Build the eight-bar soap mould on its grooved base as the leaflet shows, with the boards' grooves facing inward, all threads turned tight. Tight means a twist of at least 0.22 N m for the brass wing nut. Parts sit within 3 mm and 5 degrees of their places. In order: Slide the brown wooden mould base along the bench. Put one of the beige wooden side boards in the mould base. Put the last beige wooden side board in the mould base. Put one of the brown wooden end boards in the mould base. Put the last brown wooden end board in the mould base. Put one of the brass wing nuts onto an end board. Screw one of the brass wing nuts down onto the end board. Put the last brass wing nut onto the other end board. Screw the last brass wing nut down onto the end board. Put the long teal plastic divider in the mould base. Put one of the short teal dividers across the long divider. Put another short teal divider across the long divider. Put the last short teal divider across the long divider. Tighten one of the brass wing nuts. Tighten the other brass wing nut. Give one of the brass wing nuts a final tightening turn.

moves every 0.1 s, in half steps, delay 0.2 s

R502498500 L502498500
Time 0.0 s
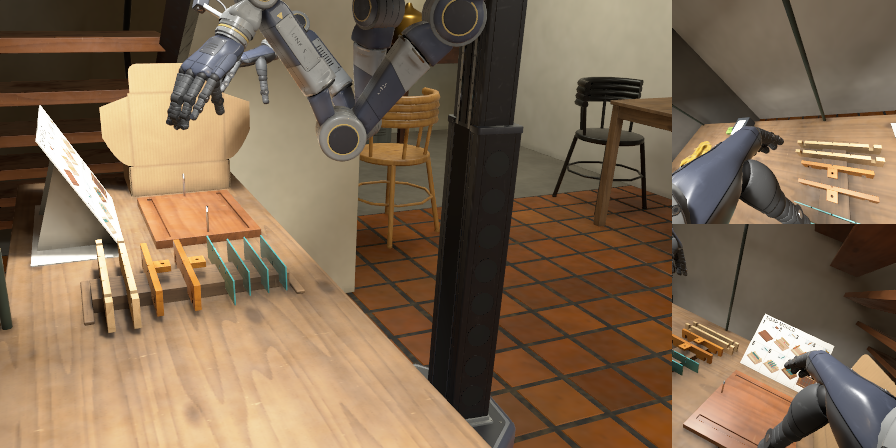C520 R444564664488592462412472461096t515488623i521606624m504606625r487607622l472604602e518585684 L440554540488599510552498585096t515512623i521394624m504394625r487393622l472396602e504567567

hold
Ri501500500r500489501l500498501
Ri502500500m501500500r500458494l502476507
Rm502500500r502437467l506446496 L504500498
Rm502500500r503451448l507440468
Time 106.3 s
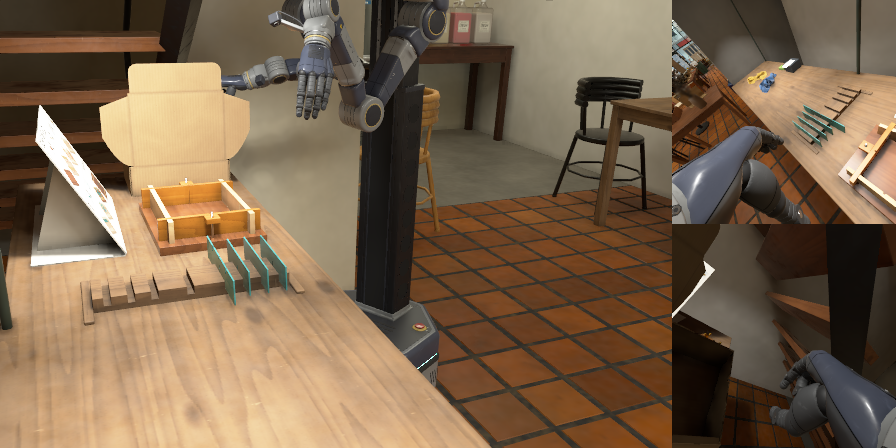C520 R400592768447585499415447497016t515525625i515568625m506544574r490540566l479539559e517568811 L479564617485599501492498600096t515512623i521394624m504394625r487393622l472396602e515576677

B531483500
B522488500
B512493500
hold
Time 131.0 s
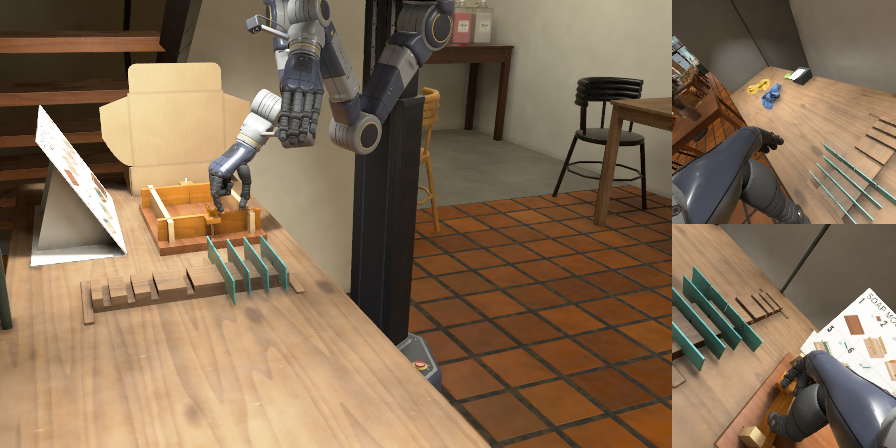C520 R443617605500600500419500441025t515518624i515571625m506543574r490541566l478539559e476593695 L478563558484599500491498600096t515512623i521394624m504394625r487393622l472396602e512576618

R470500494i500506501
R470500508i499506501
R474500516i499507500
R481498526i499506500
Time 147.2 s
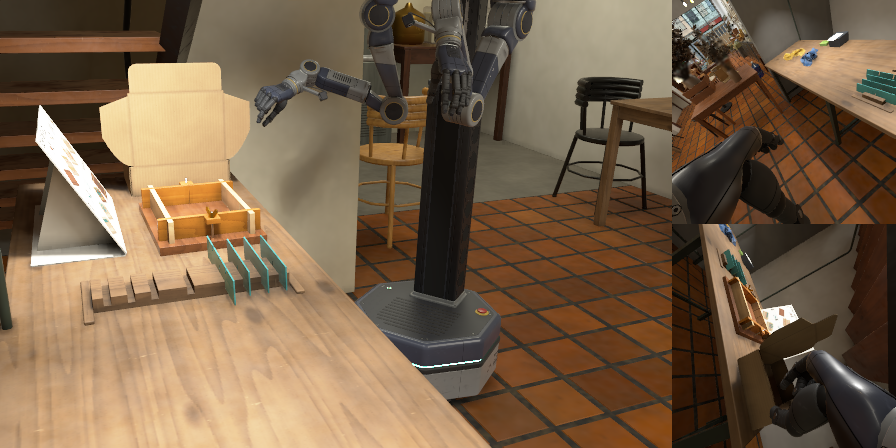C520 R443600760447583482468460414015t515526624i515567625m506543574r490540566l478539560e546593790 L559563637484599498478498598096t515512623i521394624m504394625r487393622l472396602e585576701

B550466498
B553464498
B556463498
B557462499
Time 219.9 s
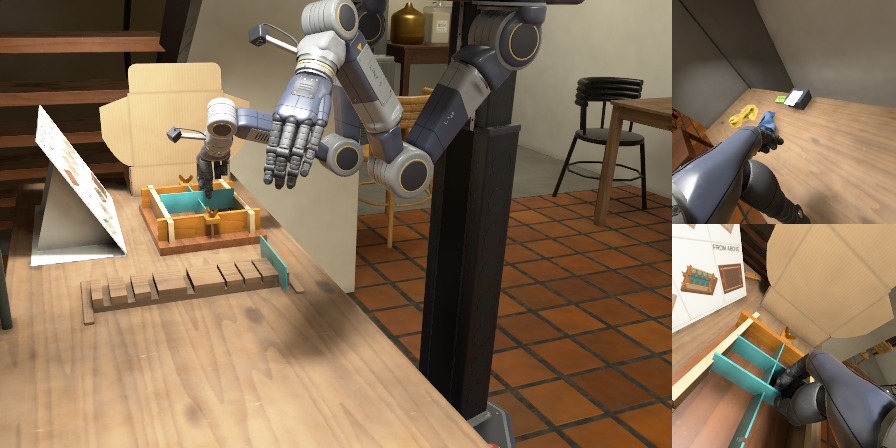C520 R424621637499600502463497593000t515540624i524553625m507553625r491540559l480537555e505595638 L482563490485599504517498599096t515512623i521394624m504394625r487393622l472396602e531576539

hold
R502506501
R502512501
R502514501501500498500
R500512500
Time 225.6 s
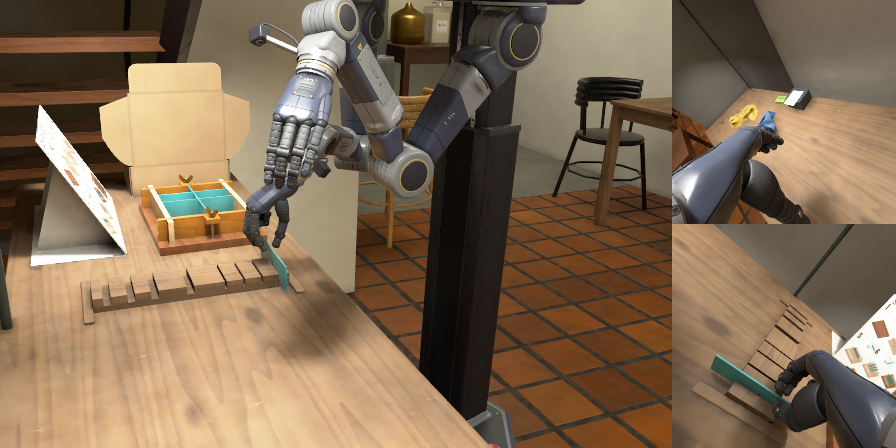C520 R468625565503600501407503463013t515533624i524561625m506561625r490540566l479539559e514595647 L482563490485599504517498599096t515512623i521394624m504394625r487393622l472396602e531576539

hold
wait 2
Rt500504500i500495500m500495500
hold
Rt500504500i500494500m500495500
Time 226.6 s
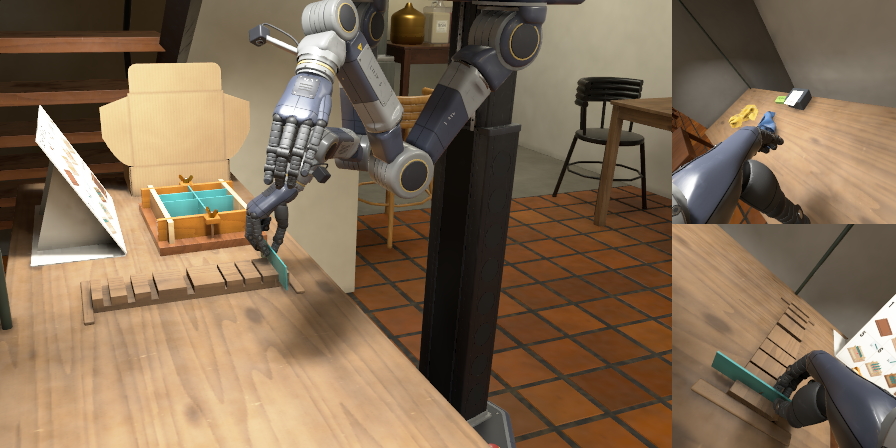C520 R468627565503600501407503463002t515537624i524554626m506555625r490540566l479539559e514595648 L482564490485599504517498599096t515512623i521394624m504394625r487393622l472396602e531576539

Rt502513495i498494497m500495497r500500497l500500497
Rt502519492i497492496m499493495l501500497
Ri497491496r500500497
Ri497489496m499491496r500500497l501501498
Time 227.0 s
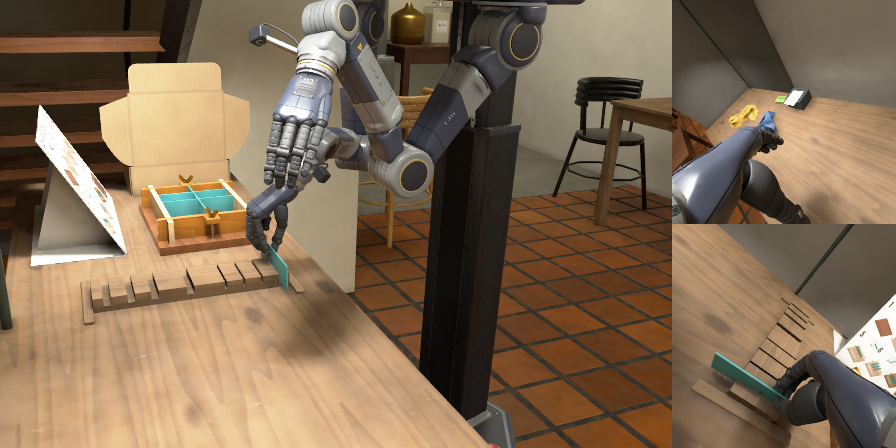C520 R468627565503600501407503463000t515539624i524552626m506553625r490540565l478539559e514595648 L482564490485599504517498599096t515512623i521394624m504394625r487393622l472396602e531576539

Rl501501498
Rr500500497l500500498
Rm500492496r500500497l500500498
hold
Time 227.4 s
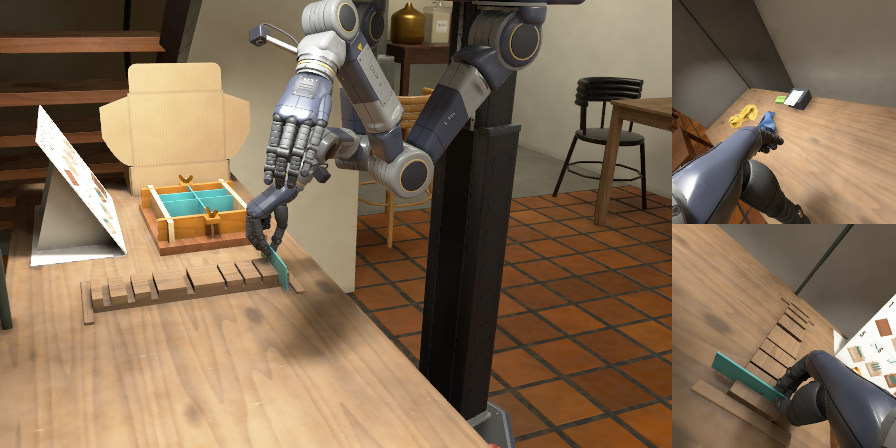C520 R468627565503600501407503463000t515539624i524552626m506552625r490540561l479540555e514595648 L482563490485599504517498599096t515512623i521394624m504394625r487393622l472396602e531576539

Ri498490496l501498500
hold
hold
Rt502518493
Ri497492497
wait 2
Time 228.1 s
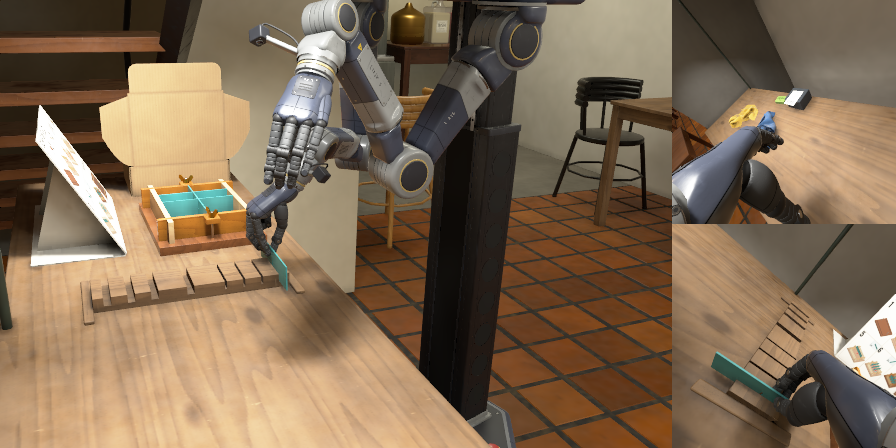C520 R468627565503600501407503463000t515539624i525552626m506552625r490540558l479538554e514595648 L482564490485599504517498599096t515512623i521394624m504394625r487393622l472396602e531576539

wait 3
R502478501
R501452503499498502500
R495430509498492504500
R485420519499484506500
R469428536497472514500
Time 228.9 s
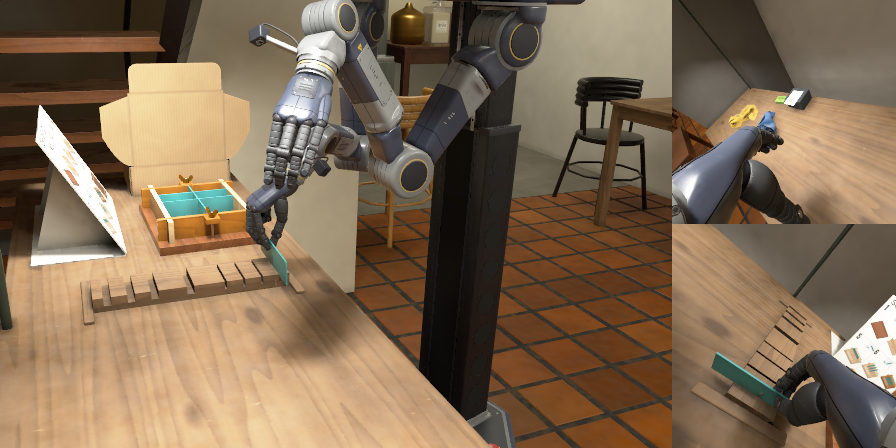C520 R468622565502600500407502462000t515539624i524552626m506552625r490540558l479538554e514595647 L482564490485599504517498599096t515512623i521394624m504394625r487393622l472396602e531576539

R458446552495458518500
R453462561494452519500
R450468562495450522500
R449474561496450520500
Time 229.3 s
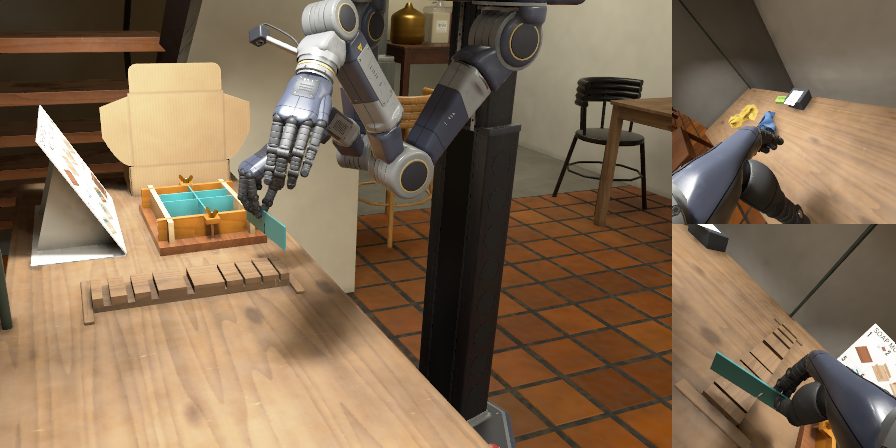C520 R462607572494600498418493444000t515539624i524552626m506552625r490540558l479538554e517595651 L482564490485599504517498599096t515512623i521394624m504394625r487393622l472396602e531576539

R446478562498450517500
R445484563500448513500
R443490562501446510500
R444496561504446505500
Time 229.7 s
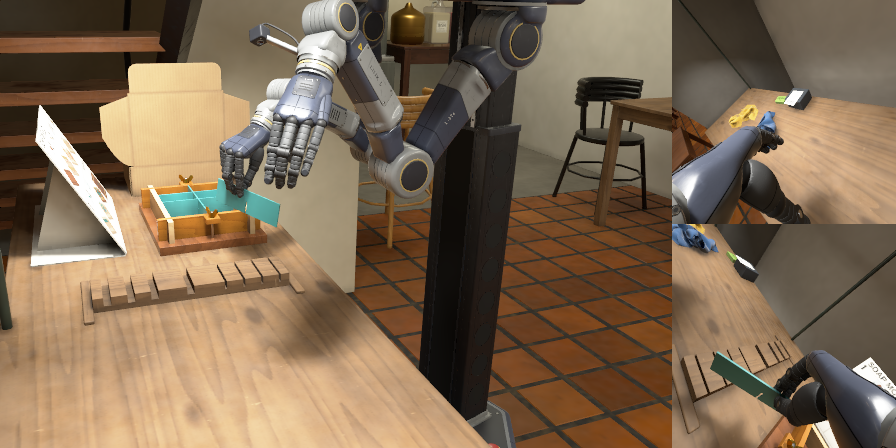C520 R450601586482598490445481418000t515539624i524552626m506552625r490540558l479538554e525594653 L482563490485599504517498599096t515512623i521394624m504394625r487393622l472396602e531576539

R444502561507446499500
R443510558512446495500
R445514554515448492500
R457514545515458492500
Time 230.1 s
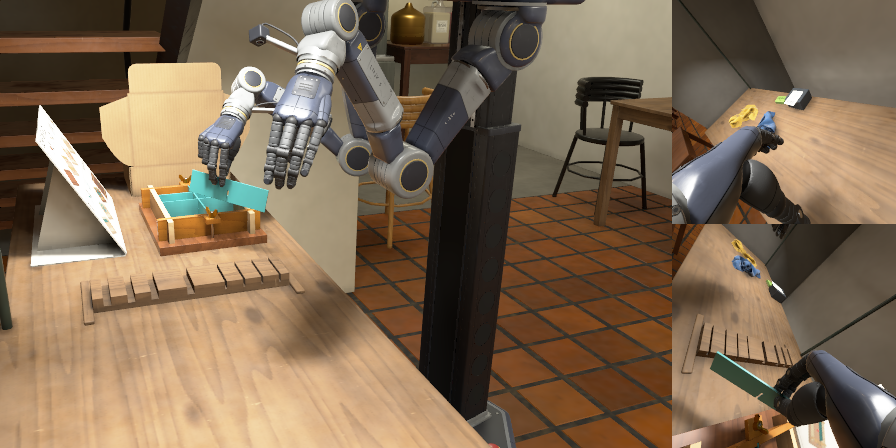C520 R437601599483598485482482403000t515539624i524552626m506552625r490540558l479538554e511595640 L482563490485599504517498599096t515512623i521394624m504394625r487393622l472396602e531576539

R467510535513466493500e424480502
R470510529513470493500e435482540
R469510531512472495500e439480567
R467514535513472493500e440476572
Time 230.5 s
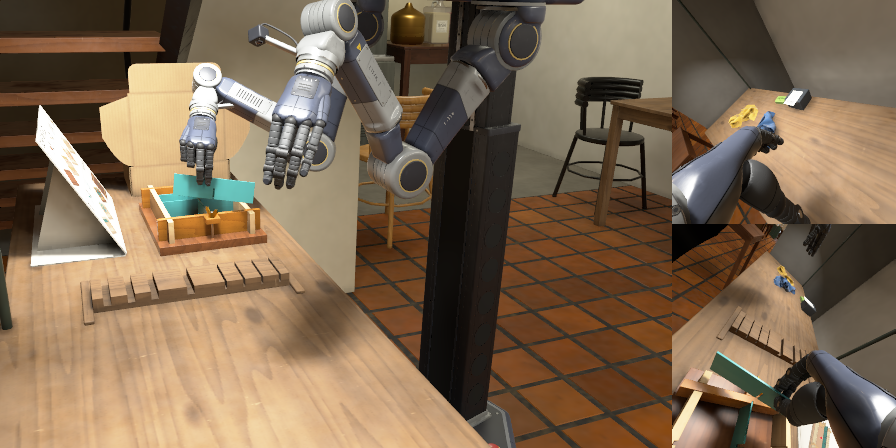C520 R427604609493599491514492401000t515539624i524552626m506552625r490540558l479538554e489591634 L481564490485599504517498599096t515512623i521394624m504394625r487393622l472396602e531576539

R473516533512474495500e449474556
R479516525509480496500e464478533
R490512515505488498500e479486514
hold
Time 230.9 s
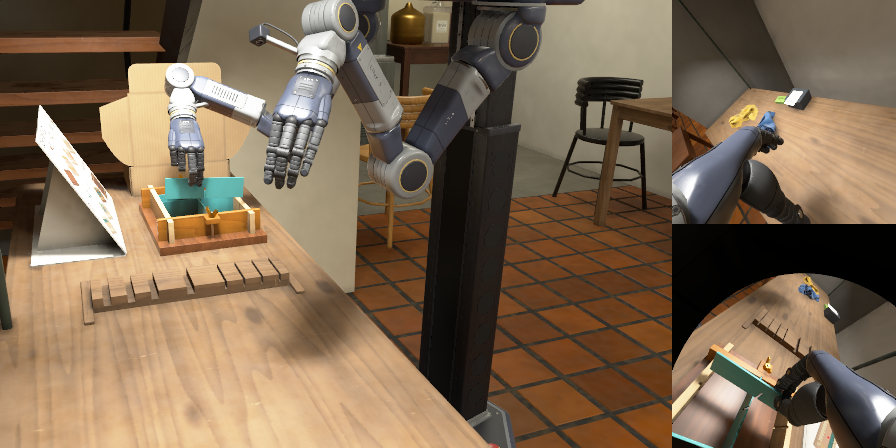C520 R420607617499600499535499406000t515539624i524552626m506552625r490540558l479538554e477586648 L482563490485599504517498599096t515512623i521394624m504394625r487393622l472396602e531576539

hold
hold
hold
hold
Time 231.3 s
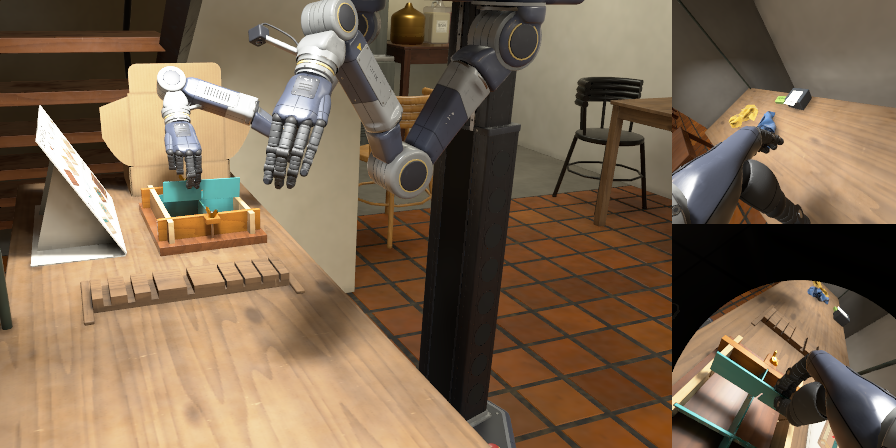C520 R419609619500600501540501408000t515539624i524552626m506552625r490540558l479538554e474585650 L482563490485599504517498599096t515512623i521394624m504394625r487393622l472396602e531576539

R501500498496500498500
R502502501494500494500
R502504501492500493500
R502506501492500493500
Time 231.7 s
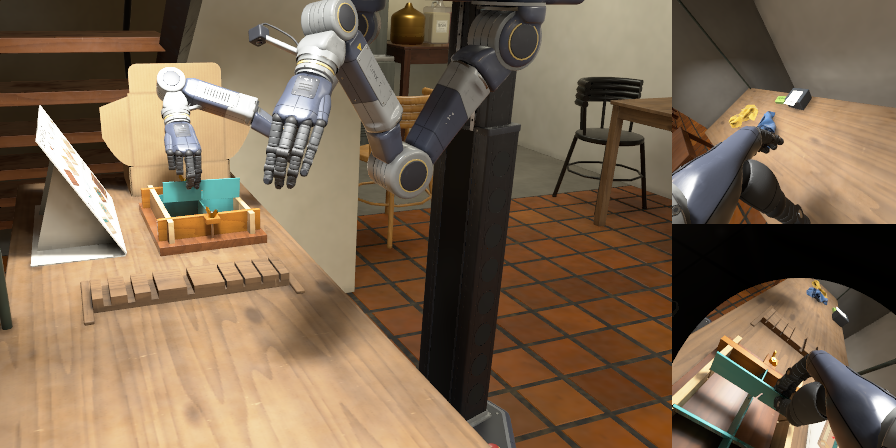C520 R419609619501600500540499408000t515539624i524552626m506552625r490540558l479538554e474585650 L482563490485599504517498599096t515512623i521394624m504394625r487393622l472396602e531576539

R502508501494498494500
R502510501
R503512499498500499500
R504510500
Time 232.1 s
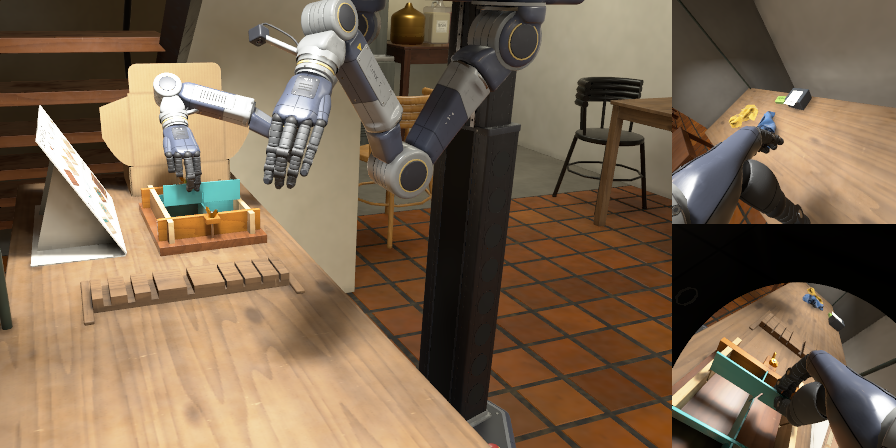C520 R419611619506600495540493409000t515539624i524552626m506552625r490540558l479538554e473584650 L482563490485599504517498599096t515512623i521394624m504394625r487393622l472396602e531576539

R504506500
R502506501
R503506499
R503504499
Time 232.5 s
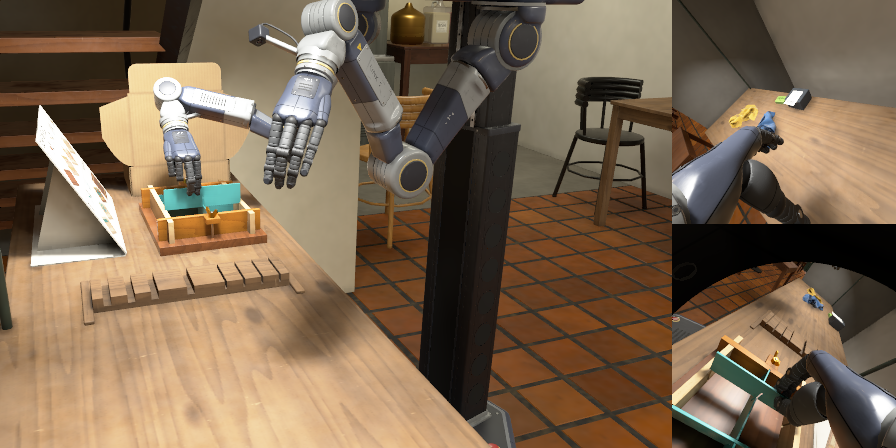C520 R419613619506600494540492409000t515539624i524552626m506552625r490540558l479538554e474584650 L482563490485599504517498599096t515512623i521394624m504394625r487393622l472396602e531576539

R503502499
hold
hold
hold
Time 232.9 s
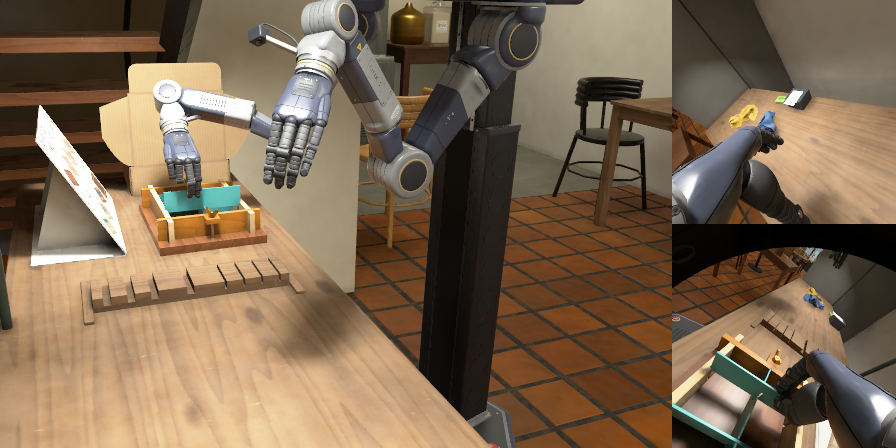C520 R419614619506600494540492409000t515539624i524552626m506552625r490540558l479538554e474585650 L482563490485599504517498599096t515512623i521394624m504394625r487393622l472396602e531576539

R502504501
R502512501
R504516502
R504514502
R502510501
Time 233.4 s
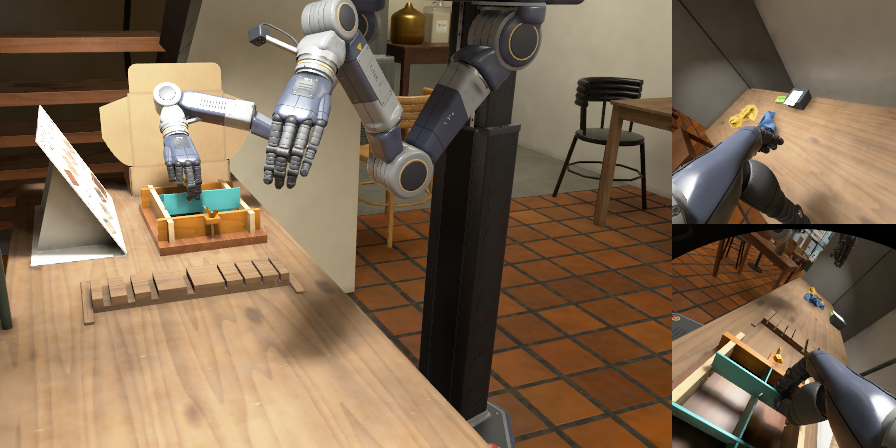C520 R419616619506600494540492409000t515539624i524552626m506552625r490540558l479538554e474585650 L482563490485599504517498599096t515512623i521394624m504394625r487393622l472396602e531576539

R503508499
R503508499
R502508501
R502506501
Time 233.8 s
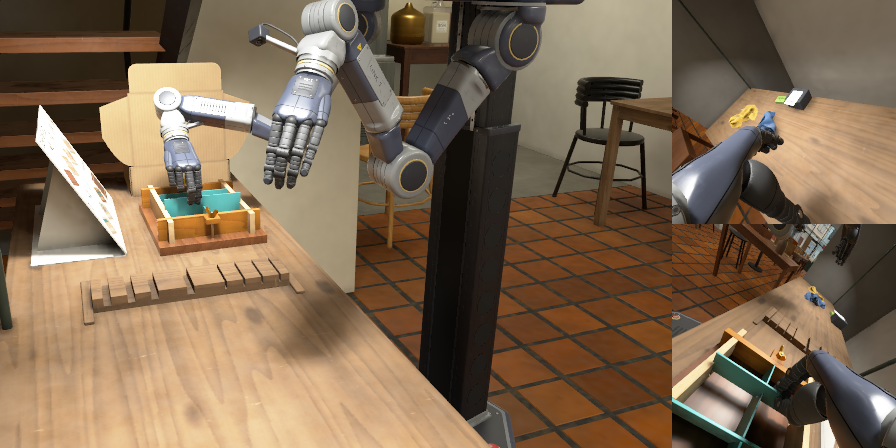C520 R419619619506600494540492409000t515539624i524552626m506552625r490540558l479538554e475585650 L482563490485599504517498599096t515512623i521394624m504394625r487393622l472396602e531576539

R503506499
hold
hold
R502498501
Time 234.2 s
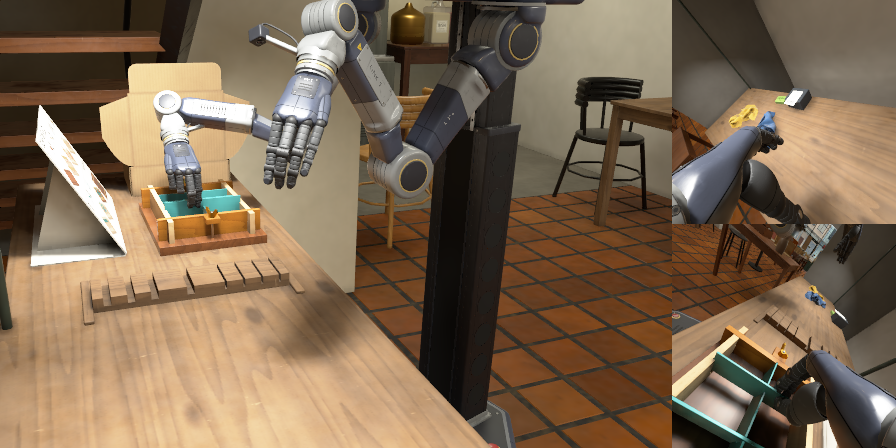C520 R419621619506600494540492409000t515540624i524552626m506552625r490540558l479538554e475585650 L482563490485599504517498599096t515512623i521394624m504394625r487393622l472396602e531576539

hold
hold
R502504501
R502512501
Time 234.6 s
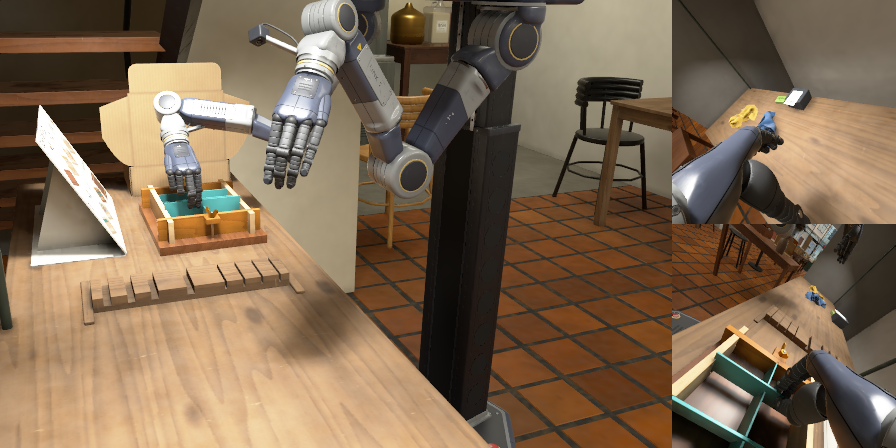C520 R419621619506600494540492409000t515540624i524552626m506552625r490540558l479538554e475585650 L482563490485599504517498599096t515512623i521394624m504394625r487393622l472396602e531576539

R504514500
R503514499
R502510501
R502506501
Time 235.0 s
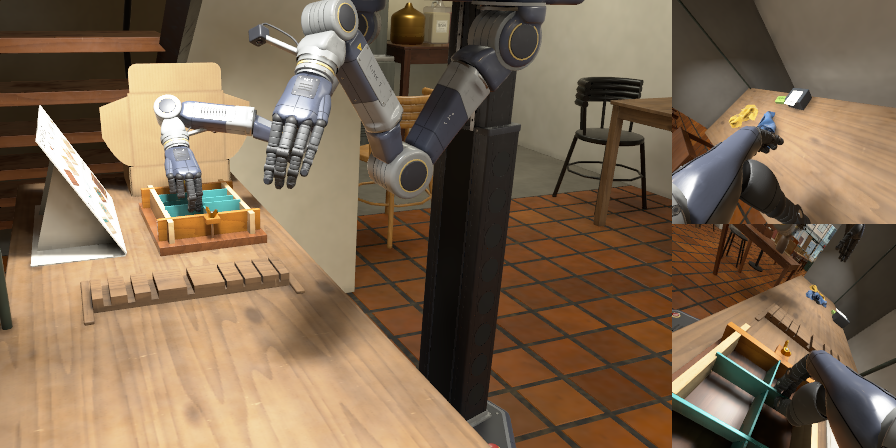C520 R419624619506600494540492409000t515540624i524552626m506552625r490540558l479538554e476586650 L482563490485599504517498599096t515512623i521394624m504394625r487393622l472396602e531576539

hold
hold
Rt501513495i498493498m499494497
Rt500505498i499498499m500498499
R503500499t500499500i500501500m500501500
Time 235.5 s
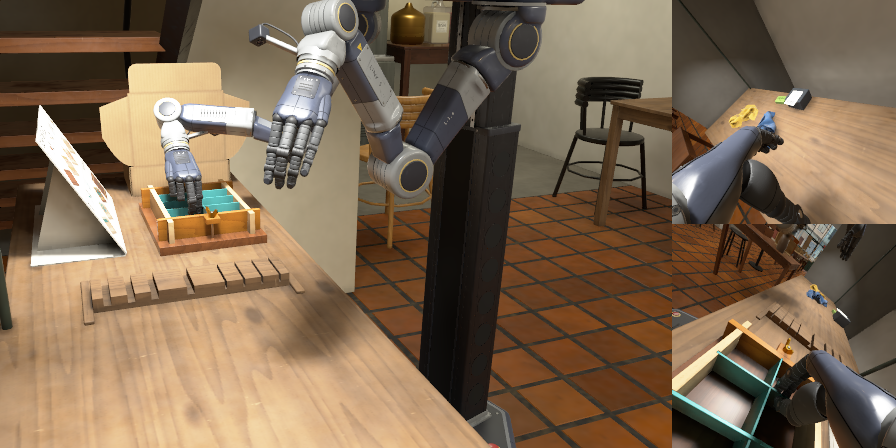C520 R419625619506600494540492409000t515540624i524552626m506552625r490540558l479538554e476586650 L482563490485599504517498599096t515512623i521394624m504394625r487393622l472396602e531576539

Rt500498500i501505501m500502500
Rt500497500i500503500m500503500
Rt500497500i500505500m500504500
Rt500494500i501511500m500506500r500500503l500500503
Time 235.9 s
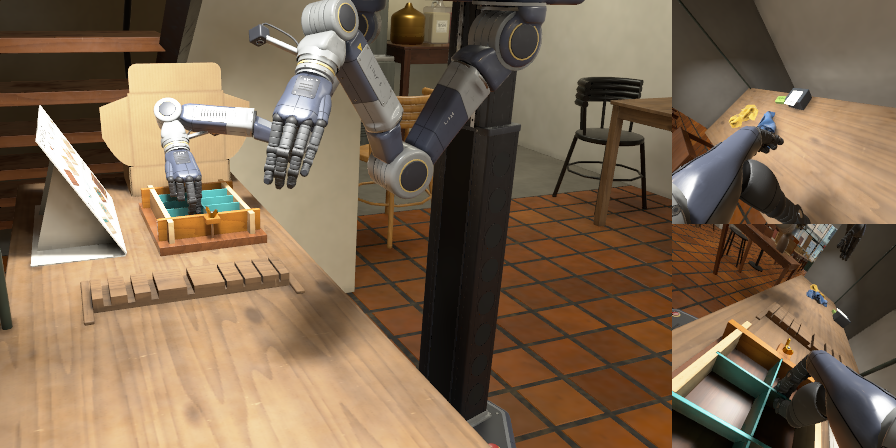C520 R419625619506600494540492409001t515537624i524553626m506554625r490540558l479538554e476586650 L482563490485599504517498599096t515512623i521394624m504394625r487393622l472396602e531576539

Rt500497500i501512498r500500504
Ri500508498r500499503
Ri500501499r500500502l500500502
R502496501r500500502
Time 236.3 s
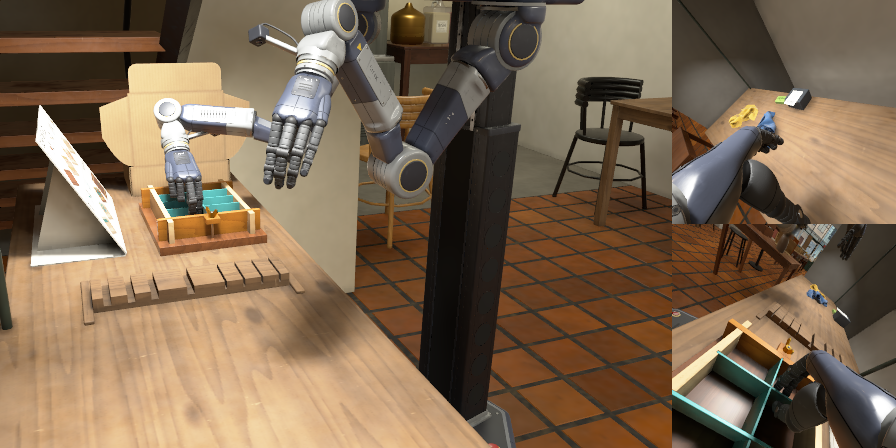C520 R419625619506600494540492409013t515532624i524560626m506560625r490540561l479538556e476586650 L482563490485599504517498599096t515512623i521394624m504394625r487393622l472396602e531576539

R502486501r500500502
R503472499i500499500r500500502l500501501
R503460499
R503456499r500500502l500501501
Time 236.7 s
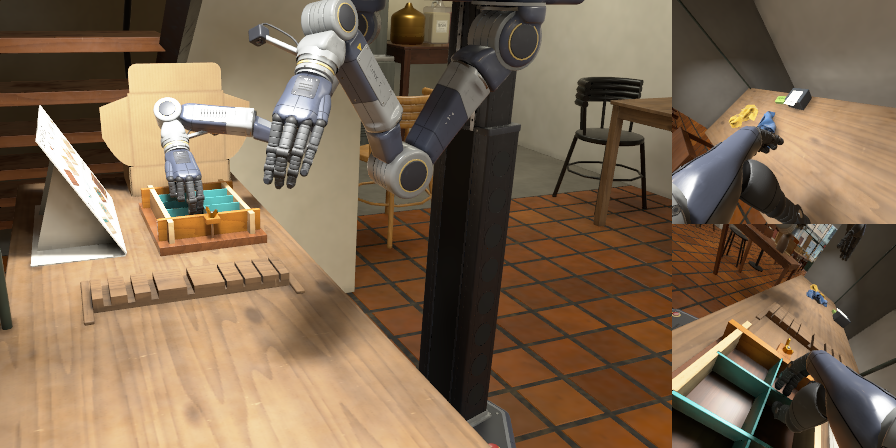C520 R419624619506600494540492409014t515532624i524562625m506561625r490540564l479538558e476586650 L482563490485599504517498599096t515512623i521394624m504394625r487393622l472396602e531576539

R503470499
hold
hold
hold
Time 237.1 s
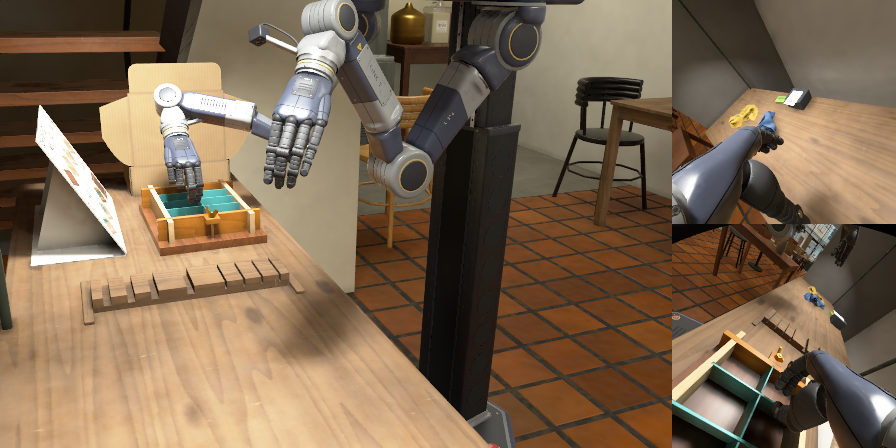C520 R419616619506600494540492409014t515532624i524561625m506561625r490540566l478539559e475585650 L482563490485599504517498599096t515512623i521394624m504394625r487393622l472396602e531576539

R504498502t500499501i500502501
Rt500490502i499513503m499493494
Rt500474502i497528502m499482476
Rt501466500i495535499m500485461
Rt501469498i495530496m501494462
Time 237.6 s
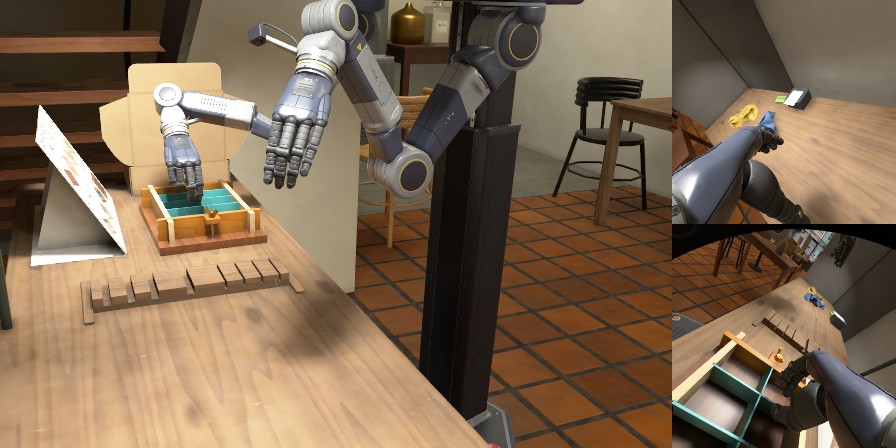C520 R419616619506600494540492409022t515526626i523570628m505555621r490540566l478539559e475585650 L482563490485599504517498599096t515512623i521394624m504394625r487393622l472396602e531576539

Rt500479497i494516496m501499478
hold
Rm500500495
Rt500499500
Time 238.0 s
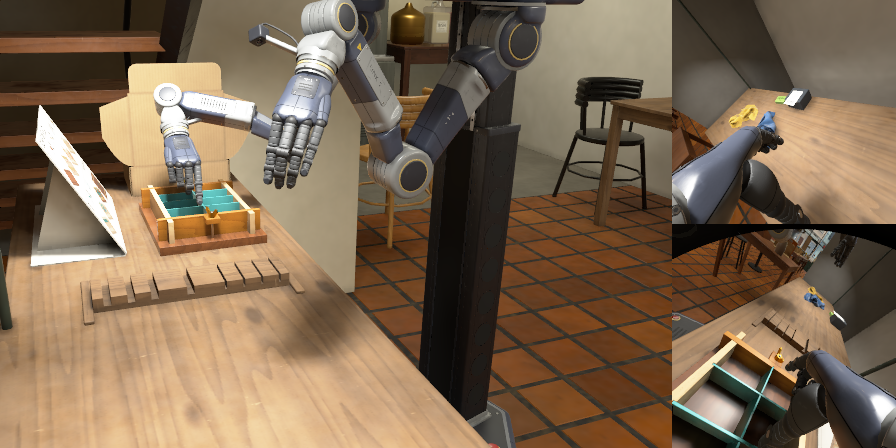C520 R419616619506600494540492409069t515490623i516604624m506543578r490540566l478539559e475585650 L482563490485599504517498599096t515512623i521394624m504394625r487393622l472396602e531576539

R504488497500498500500t500512502i500492502
R505472496501492503500t500515502i500489502e490492506
R508468490502482505500t500512500i500487501e485488515
R515482485502470505500t500509500i500489500e481486522
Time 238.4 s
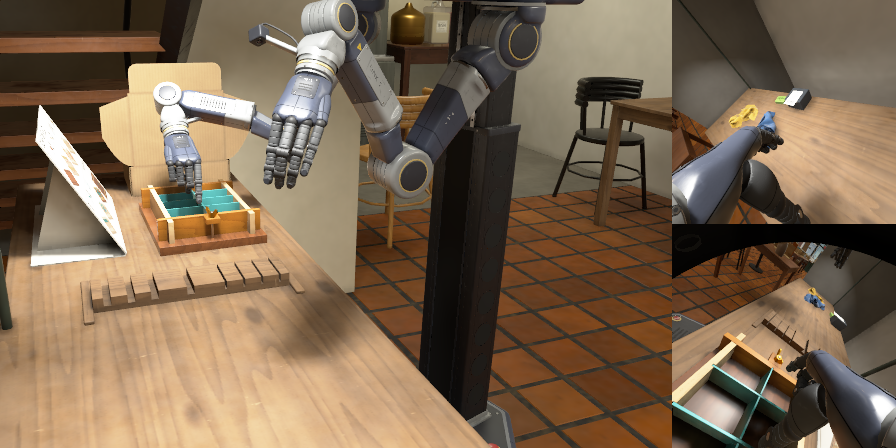C520 R419615619506600494541492409062t515495625i515600625m506544574r490540566l478539559e474585650 L482563490485599504517498599096t515512623i521394624m504394625r487393622l472396602e531576539

R520494479502458505500t500510500i500490500e479484525
R522500476502452508500t500513500i500489500e475480525
R523502474502450508500t500511500i500490500e472476521
R523500474502448505500t500509500i500490500e468470517
